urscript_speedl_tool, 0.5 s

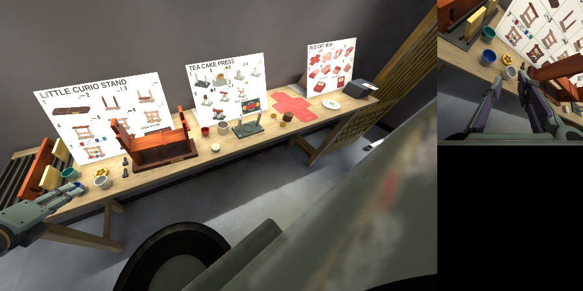R -437 415 164, -9 61 79, 62 -58 52, 30. Base. Camera 1328, 0 76 65, 100 0 0

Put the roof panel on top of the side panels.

speedl(in_tool([0.089, -0.181, 0.017, -0.10, 0.73, 0.78]), a=5)
rq_move(190)
set_base([0.000, 0.000, 0.000])
